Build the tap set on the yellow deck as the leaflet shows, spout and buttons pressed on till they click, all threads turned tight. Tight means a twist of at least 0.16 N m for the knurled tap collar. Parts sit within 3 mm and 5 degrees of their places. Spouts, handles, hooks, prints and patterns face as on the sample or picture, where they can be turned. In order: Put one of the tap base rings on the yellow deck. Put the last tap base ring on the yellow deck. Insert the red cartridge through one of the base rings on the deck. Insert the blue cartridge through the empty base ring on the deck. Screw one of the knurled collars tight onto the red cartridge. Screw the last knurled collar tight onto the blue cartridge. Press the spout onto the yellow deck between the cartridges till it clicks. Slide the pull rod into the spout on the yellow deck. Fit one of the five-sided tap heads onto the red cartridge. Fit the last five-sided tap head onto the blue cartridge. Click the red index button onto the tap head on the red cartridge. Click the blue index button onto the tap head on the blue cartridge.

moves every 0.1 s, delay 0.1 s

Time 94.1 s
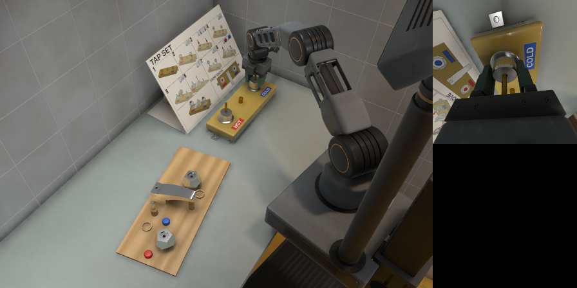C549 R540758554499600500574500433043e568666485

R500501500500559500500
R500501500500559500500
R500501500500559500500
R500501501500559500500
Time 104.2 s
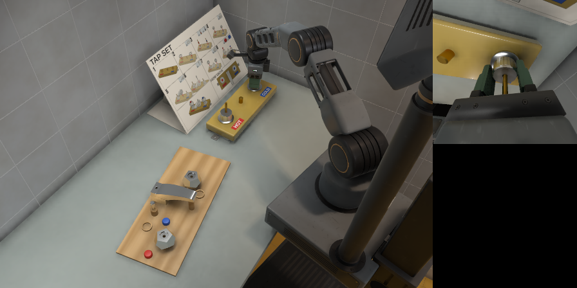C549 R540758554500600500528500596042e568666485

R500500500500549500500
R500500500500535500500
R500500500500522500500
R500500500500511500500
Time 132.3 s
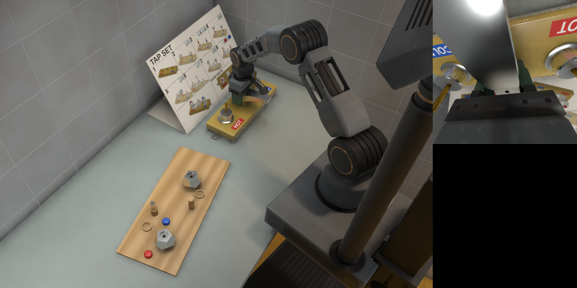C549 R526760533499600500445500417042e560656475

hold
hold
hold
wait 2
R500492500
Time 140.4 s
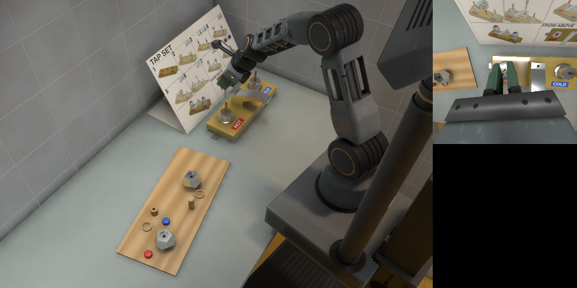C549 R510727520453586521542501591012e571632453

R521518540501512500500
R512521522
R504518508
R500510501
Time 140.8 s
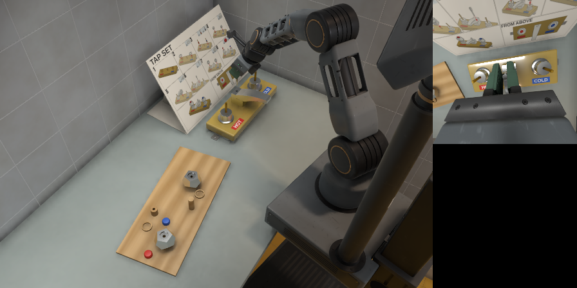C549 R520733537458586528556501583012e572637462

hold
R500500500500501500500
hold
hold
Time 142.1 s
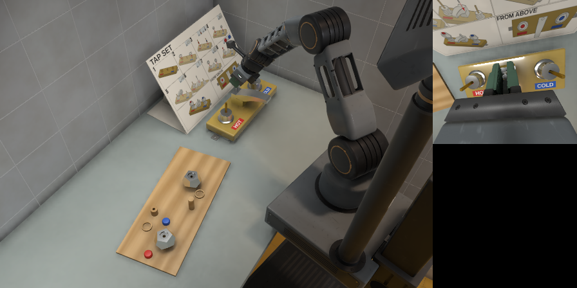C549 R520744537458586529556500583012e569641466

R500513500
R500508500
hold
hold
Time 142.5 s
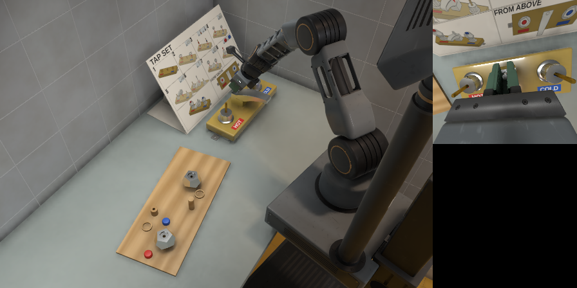C549 R519748537458586529557500582012e568644469

R500501500499500500515
hold
hold
hold
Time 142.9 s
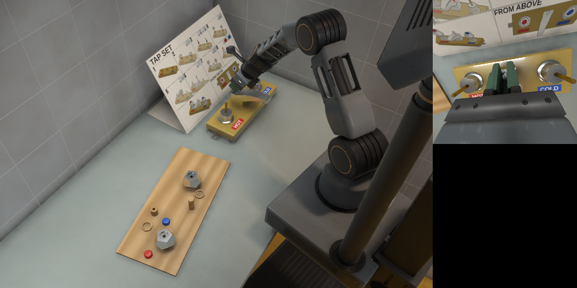C549 R519748537458586528556500583012e568644469

hold
hold
hold
hold
R500492500500500500540
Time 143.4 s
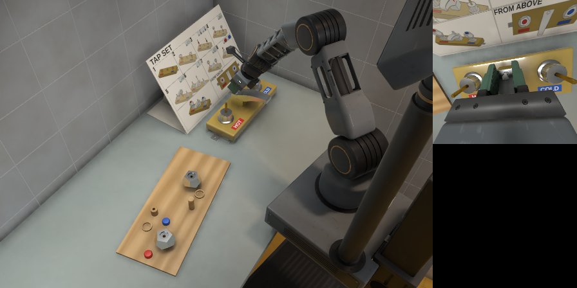C549 R519749537458586528557500582027e568644469

R499483498500499500540
R495474486500496500537
R489472471500493500500
R482480454500488500500
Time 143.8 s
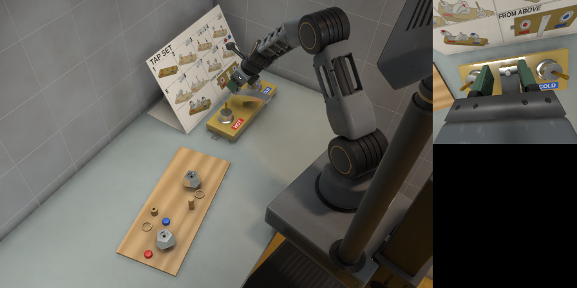C549 R519742535458586527555500584053e569641465

R478492441500484499500
R476500436500483499500
R475502435500483500500
R475503434499482500500
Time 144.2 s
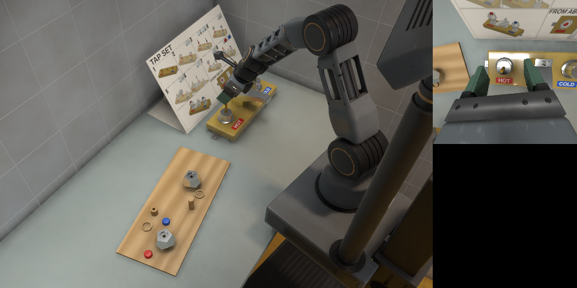C549 R509737512454587518536499593067e568633453

R476504434499482500500
R476505434499482500500
R475504434500482500500
R476504435500483500500
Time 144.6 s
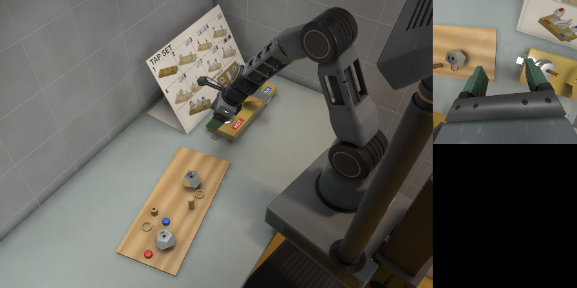C549 R497738480451587504507500600072e564629441

R476504435499483500500
R476504435499482500500
R476504435500482500500
R476504434500482500500
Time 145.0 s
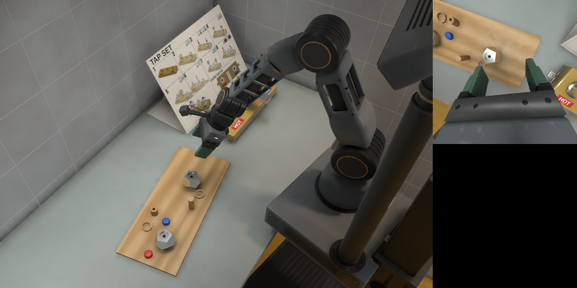C549 R488740455451587493485500599072e560629435

R476504434499482500500
R476504434499482500500
R476505434499483500500
R476507434500483500500
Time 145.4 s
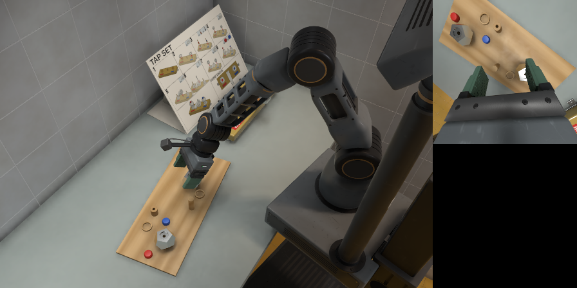C549 R477741427455587481460500592072e553631426

R476511437500483500500
R479517443499484500500
R483522453499487500500
R489521471500492500500
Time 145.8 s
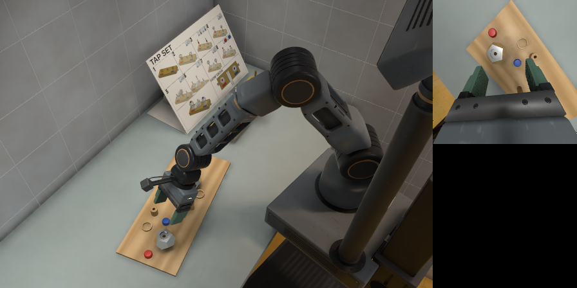C549 R468747400462587470439500579072e543638417

R494517486
R498509496
hold
hold
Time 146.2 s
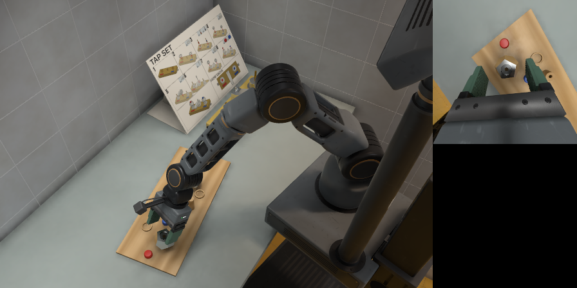C549 R465754391464588468433500574072e537644413

hold
hold
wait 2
R500508500
R500516500499499500500
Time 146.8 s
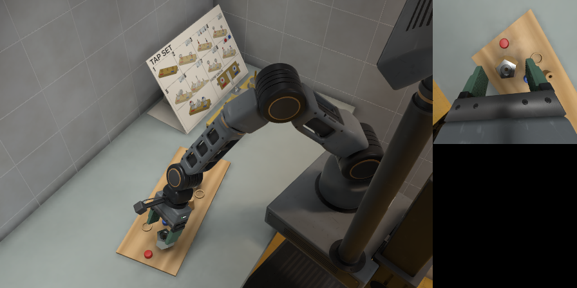C549 R465754392464587468433500574072e537644413

R500526500
R500532500
R500527500
R500516500500500501500
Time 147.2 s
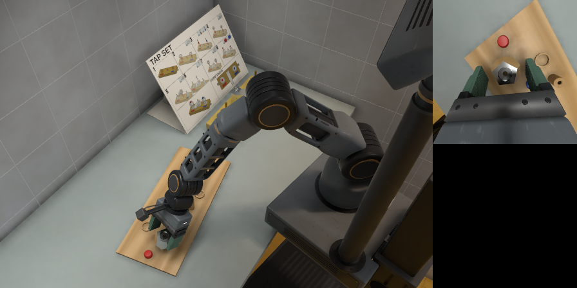C549 R465764391464587467433501574072e532650413

R500507501
hold
R500500500
hold
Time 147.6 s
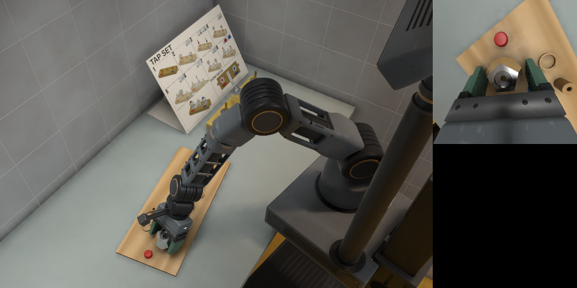C549 R465769392463587467433500574072e530653413

R500499500500500500460
R500499500500500500460
R500500500500500500460
hold
R500500500500500500460
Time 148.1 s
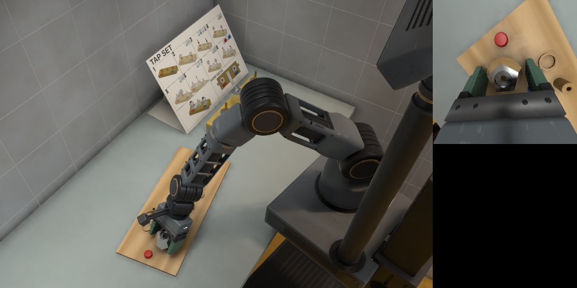C549 R465768391463587467433500574069e530653413

R500500500500500500460
R500500500500500500490
R500500500500500500490
R500500500500500500490
hold
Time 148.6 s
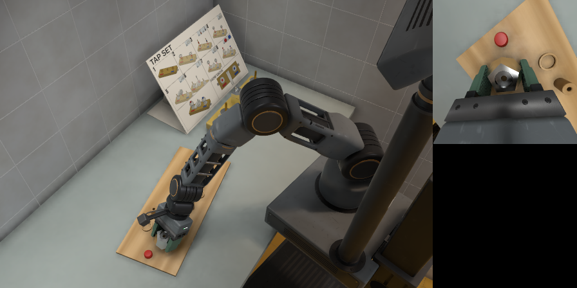C549 R465768391463587467433500574054e530653413

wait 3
R500493500
R501484502
R504473510500501500500
R508467521500502500500
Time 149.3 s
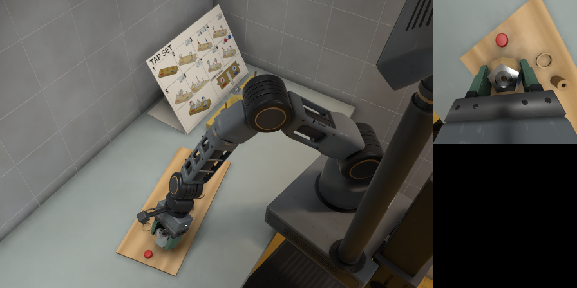C549 R465764392463587467433500574054e531651413

R514471538500504500500
R519479551500505500500
R521484558500505500500
R522487559500505499500
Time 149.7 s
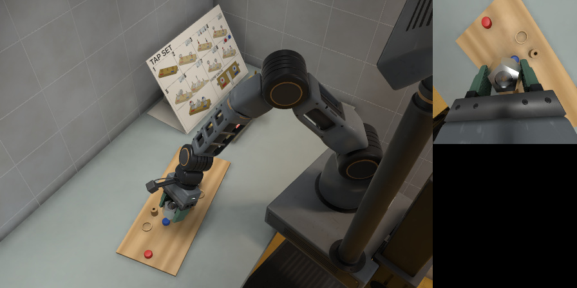C549 R471752410461587469437500578054e540641421

R522489560500505499500
R522490560500506500500
R522490560500506500500
R522489559500505500500
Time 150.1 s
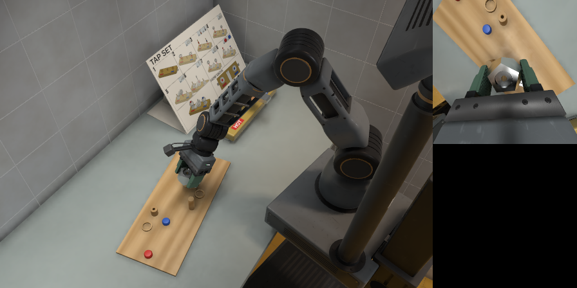C549 R481747436459587472444500583054e549635432

R522490560501505500500
R522490560501506500500
R522490560500506499500
R522489560500505499500
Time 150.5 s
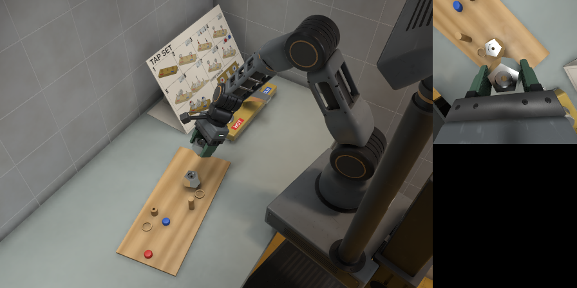C549 R491743461457587476451500587054e557633442

R521489561500505500500
R521490560500506500500
R522491560501506500500
R521492560501505500500
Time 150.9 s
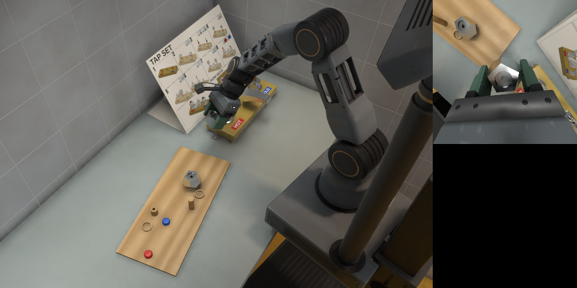C549 R501738487455587479458500591054e563634451

R519495554500505500500
R516499545500504500500
R511502530500503500500
R506504516
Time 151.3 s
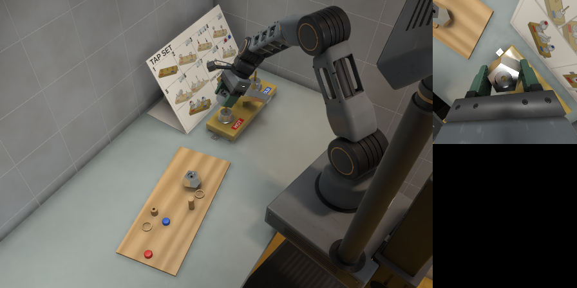C549 R509736509454587482464500593054e567638461

R502503506
hold
hold
hold
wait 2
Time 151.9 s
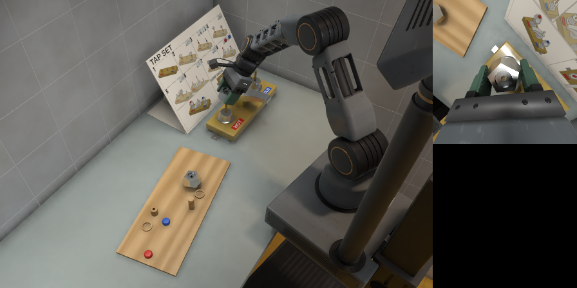C549 R510738511454587482464500593054e567640463

hold
R500505500501501500500
R500510500
R499512500
R500510500
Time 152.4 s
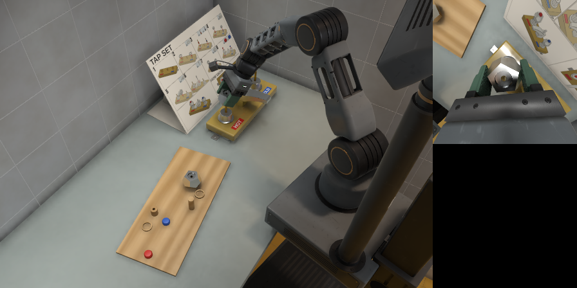C549 R510741511454587483465500594054e566641464

R500506500
hold
hold
R500506500
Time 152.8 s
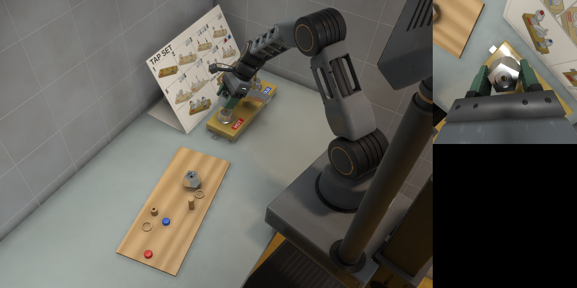C549 R510742511453587483465499594054e566641465

R500511500
R500517500
R500521500
R500520500
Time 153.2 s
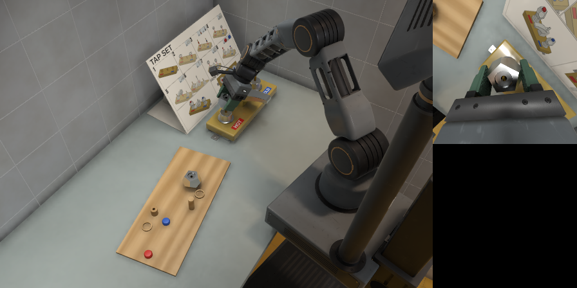C549 R510746511453587483465499594054e565643466

R500518500
R500517499
R499517499
R499516499
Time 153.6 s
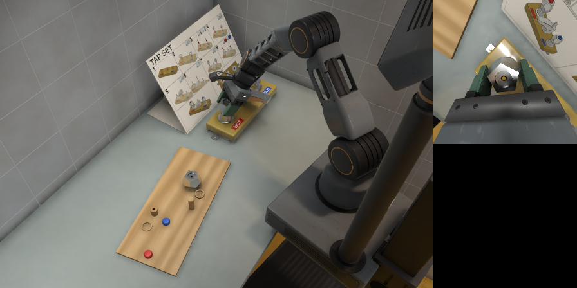C549 R510752511453587484465499594054e564646469

R499514499
hold
hold
R499510499
R499506499
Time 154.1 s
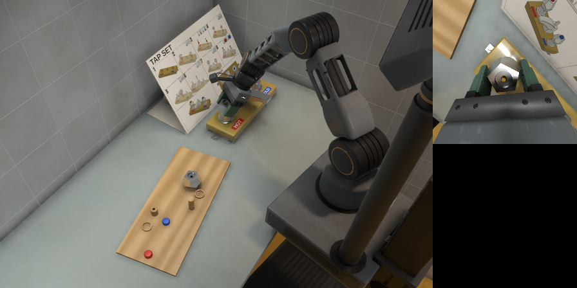C549 R510752511453587484465499594054e564647469

R500503499
R500501500
R500500500
hold
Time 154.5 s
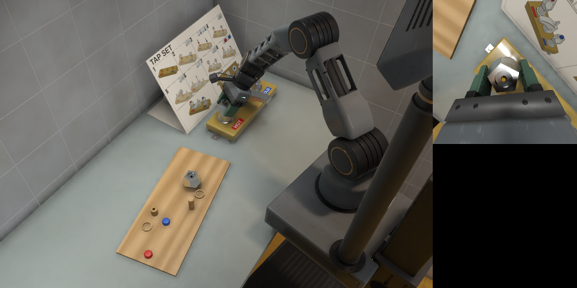C549 R510752511453587483465499594054e564646469

hold
R500500500500500499514
hold
hold
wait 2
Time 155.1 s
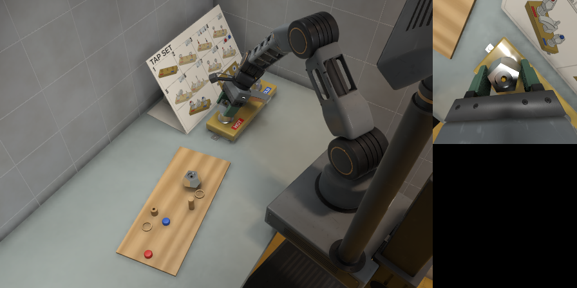C549 R510752511454587483465499594061e564646469

hold
hold
hold
R500493500500500500504
R500482499
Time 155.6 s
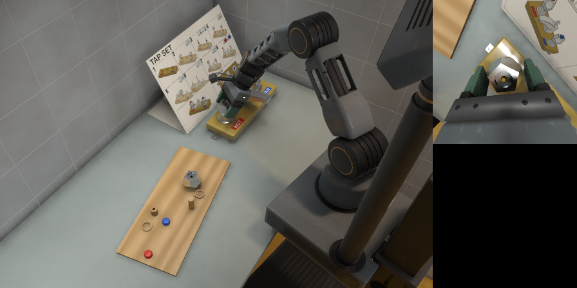C549 R510752511454587483465500594068e564646469

R498467495
R495458487500498500500
R487467467500493500500
R479484447500490500500
